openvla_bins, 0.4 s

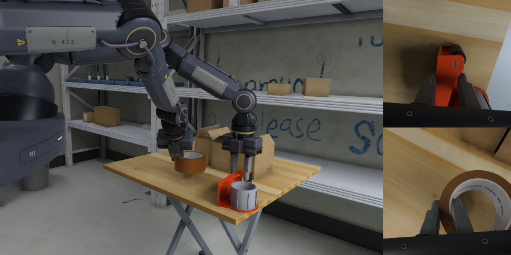R -47 103 980, 4 67 74, 99 5 -10, 19. L 146 143 864, -3 99 17, 79 13 -60, 31. Camera 905, 3 -98 -18

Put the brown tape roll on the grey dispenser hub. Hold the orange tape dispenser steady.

128 123 109 126 126 128 0 128 128 128 128 128 128 0
